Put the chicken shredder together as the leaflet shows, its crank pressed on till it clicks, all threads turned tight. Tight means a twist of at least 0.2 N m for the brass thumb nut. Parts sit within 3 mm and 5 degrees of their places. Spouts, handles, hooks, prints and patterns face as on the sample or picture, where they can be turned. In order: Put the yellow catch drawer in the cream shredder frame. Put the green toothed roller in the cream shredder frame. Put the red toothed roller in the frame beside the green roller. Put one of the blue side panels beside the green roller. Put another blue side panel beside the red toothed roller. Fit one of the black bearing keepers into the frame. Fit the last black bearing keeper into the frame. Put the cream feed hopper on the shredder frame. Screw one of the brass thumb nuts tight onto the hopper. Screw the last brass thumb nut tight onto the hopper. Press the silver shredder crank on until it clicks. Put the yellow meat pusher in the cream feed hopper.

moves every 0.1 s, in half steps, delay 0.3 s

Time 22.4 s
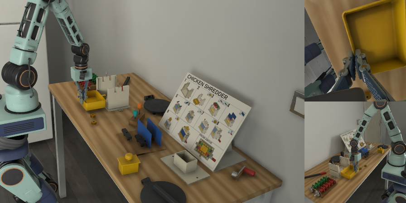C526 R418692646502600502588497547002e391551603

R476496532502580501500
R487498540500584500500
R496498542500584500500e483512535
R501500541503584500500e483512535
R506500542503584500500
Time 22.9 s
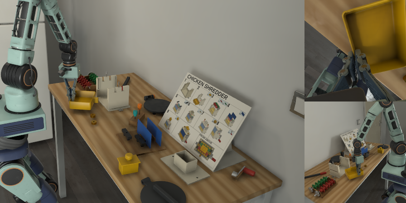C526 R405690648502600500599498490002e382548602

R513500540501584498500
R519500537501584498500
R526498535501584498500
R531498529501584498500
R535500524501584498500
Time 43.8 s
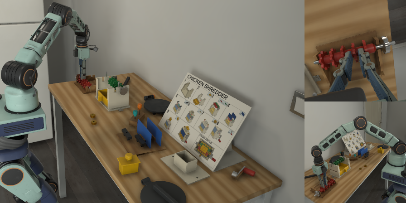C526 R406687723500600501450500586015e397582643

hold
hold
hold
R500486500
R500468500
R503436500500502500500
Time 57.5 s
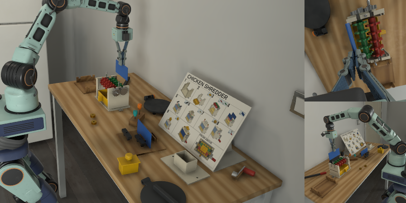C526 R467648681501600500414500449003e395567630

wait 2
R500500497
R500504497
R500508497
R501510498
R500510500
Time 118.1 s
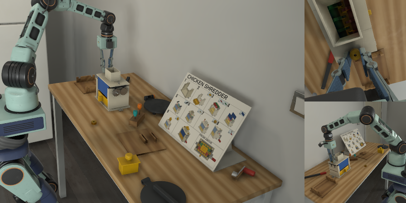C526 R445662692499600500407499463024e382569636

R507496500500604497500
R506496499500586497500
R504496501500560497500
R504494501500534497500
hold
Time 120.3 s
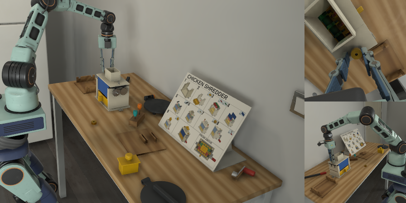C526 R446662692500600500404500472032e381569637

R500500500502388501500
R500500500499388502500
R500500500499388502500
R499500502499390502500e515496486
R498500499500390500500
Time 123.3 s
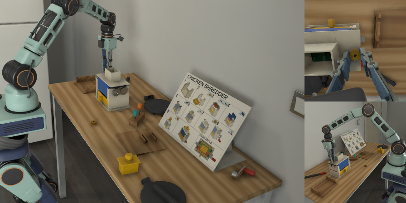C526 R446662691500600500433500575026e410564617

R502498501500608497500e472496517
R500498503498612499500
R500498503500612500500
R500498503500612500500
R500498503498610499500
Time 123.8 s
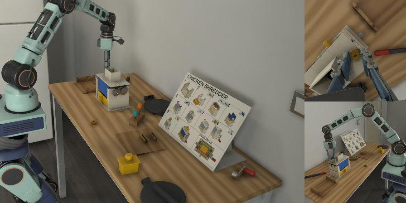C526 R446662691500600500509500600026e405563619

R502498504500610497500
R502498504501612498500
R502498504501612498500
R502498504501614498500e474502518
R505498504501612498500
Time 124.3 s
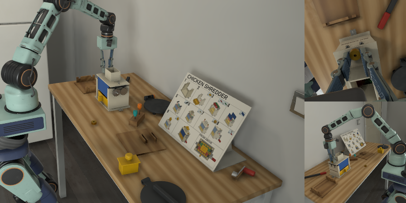C526 R445662691500600499591501542026e400563623

R505496504500610497500
R505496504500610497500
R505496504500614497500
R505496504501612496500
R506496502501612496500
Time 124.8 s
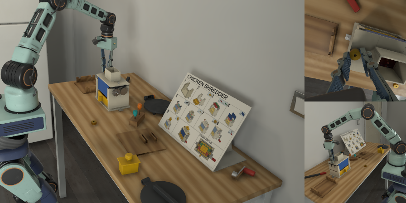C526 R445662691499600499582501443026e394564627

R506496502500610497500
R506496502500612497500e476510519
R506496502500612497500
R507496500500612497500
R507496500501612496500
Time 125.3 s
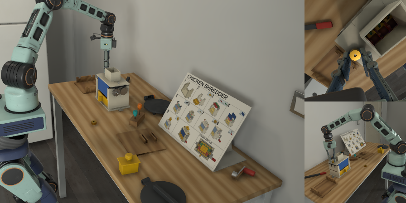C526 R445662691499600500491499400026e389565630

R507496500500612497500
R507494500500612497500e474516521
R507494500500612497500
R507494500500612497500
R507494500501612496500
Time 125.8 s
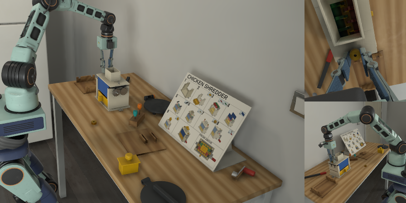C526 R445663692499600500410499457026e383568635

R506494499501608496500
R506494499500588497500
R506494499500564497500
R504494501500536497500
hold
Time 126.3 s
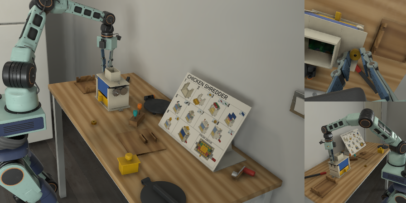C526 R445663691499600500416499554025e377573640

hold
R500500500500500500500
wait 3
R503496500500496500510
R504494501501490498506
R504494501501474498500
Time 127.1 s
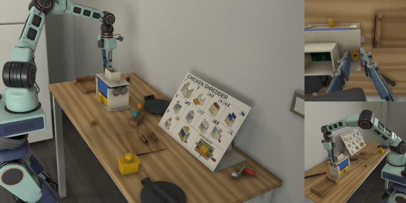C526 R445663691499600500431500572025e376574642

R501500498500452500500
R500502500499424502500
R501502498499400502500
R500500500500390500500
R501500498500390500500
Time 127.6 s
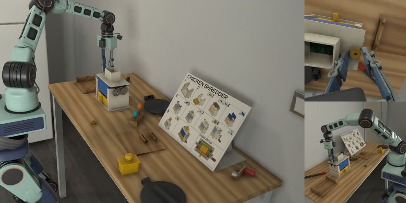C526 R446662692500600500413500550036e377573640

R501500498500390500500
R501500498500390500500e516490485
R501500498499390502500
R500500500499388502500
R500500500500388500500
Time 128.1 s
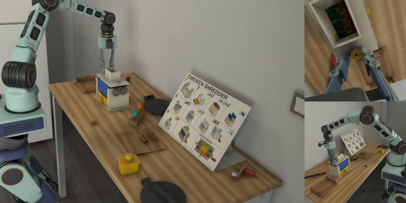C526 R446662692500600500412500452032e383568635

R500500500500388500500
R499500502499390502500
R499500502499390502500
R498502499500390500500
R498500499502390501500e517492488
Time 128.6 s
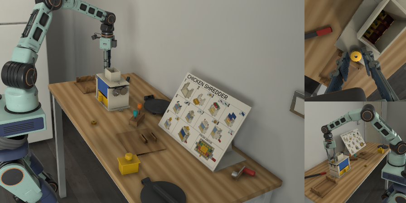C526 R446662692500600500497500400032e388566631

R500500500500390503500
R500502500499390502500
R500502500500388500500
R500500500500388500500
R500500500500390500500
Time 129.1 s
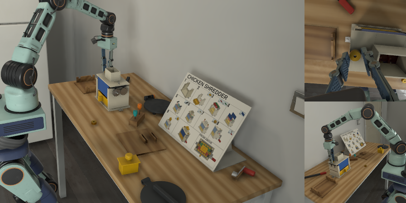C526 R446662691500600500584500446032e394564627

R499500502500388500500
R500500500499388502500
R500500500499390502500e517502490
R500500500500390503500
R497500500502390501500
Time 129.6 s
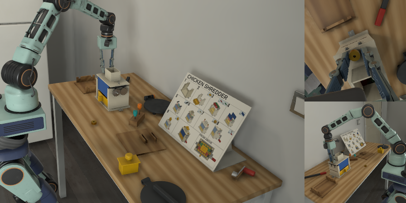C526 R446662692500600500588500547032e400563623

R500500500502390501500
R500500500500390500500
R500502500500388500500
R498502499500394500500
R500500500499412502500e512502494
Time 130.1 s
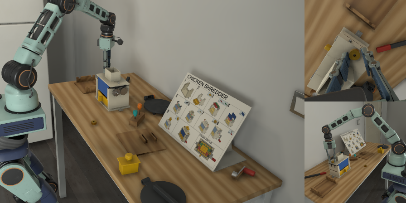C526 R446662692500600500505500600032e405564619

R499500502500434503500
R499500502502464501500
R501500498500486500468
R500498500500498500500
R500500500500508500500
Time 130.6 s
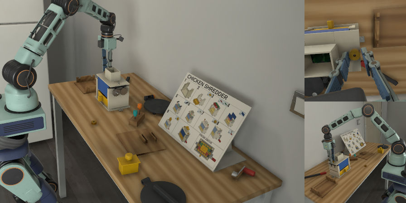C526 R446662692499600500432500573032e410564617

R500500500500526500500
R500500500500548500500
R500500500500578500500
R500500500498600499500
R499500502498608499500
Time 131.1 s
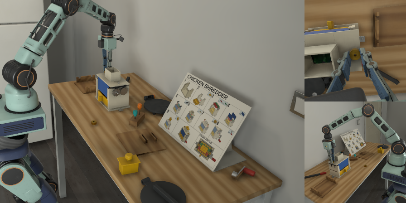C526 R446662691500600500440500580024e410564617

R499500502498612499500
R499500502498612499500
R500500503498612499500
R500500503498610499500
R500500503498610499500
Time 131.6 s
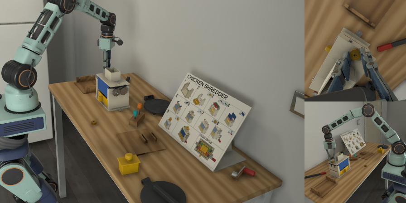C526 R446662691499600500530500595024e405563619

R502500504498612499500e474504518
R502498504500612497500
R502498504500612497500
R504498505501614498500
R504498505501612498500
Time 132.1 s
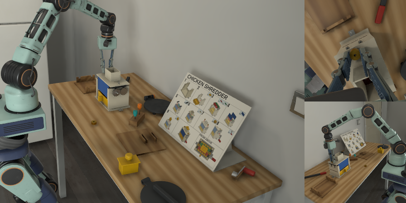C526 R445662691499600500597501522024e399563623

R505498504500610497500
R506498505501612496500
R506498505501614496500
R508498503501612496500e473506519
R508498503500612497500e472508521
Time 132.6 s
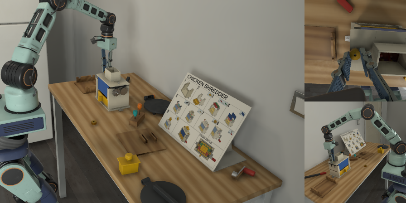C526 R445662691499600499568501427024e394564627

R508498503500612497500
R509498502500612497500
R509496502498612496500
R507496500498612496500
R507496500500612497500
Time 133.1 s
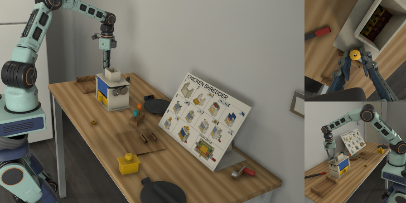C526 R445663691498600500471500404024e388566631

R507496500500610497500
R508496499500612497500
R507496500500612497500e473518522
R506496499500612497500
R506496499500608497500
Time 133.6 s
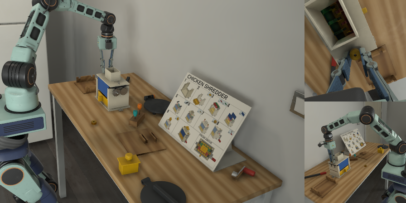C526 R445663692499600500403499477024e383569636

R506494499500588497500
R506494499500566497500
R504494501500534497500
R504494501500512497500
hold
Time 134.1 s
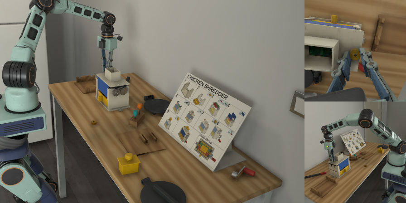C526 R445663692499600500423499564024e377573641

hold
R500500500500500500500
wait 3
R503498500500496500510
R504496501498490499508
R503496500498472499500
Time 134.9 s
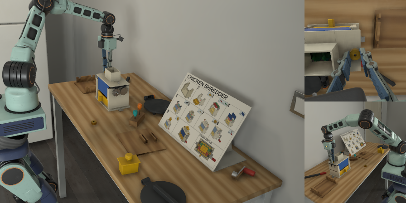C526 R445663692499600500431499572024e376574641

R500500500500452500500
R500500500500424500500
R500500500500400500500
R500500500500390500500
R500500497500388500500
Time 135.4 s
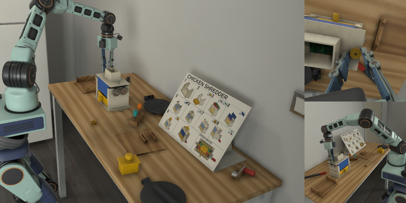C526 R446662692500600500414500550032e377573640

R498500499499390502500
R500500500499390502500e518490486
R500502500500388500500
R500502500500390500500
R501500498499390502500
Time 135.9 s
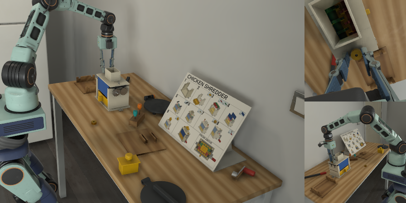C526 R446662692500600500412500452032e383568635

R500500500499388502500
R499500502502388501500
R500500500502388501500
R500500500499388502500e517496488
R500500500499390502500
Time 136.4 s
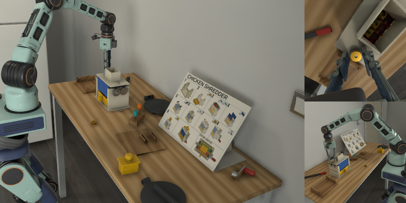C526 R446662692500600500497500400032e389565631

R499500502500390500500
R500500500500390500500
R498500499500388500500
R500502500499388502500
R500500500499388502500
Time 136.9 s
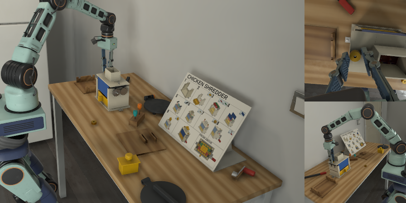C526 R446662692500600500585500447032e394564627

R500502500500390500500
R500500500502390501500e514500488
R498500499500390503500
R500500500500388500500
R500500500500388500500
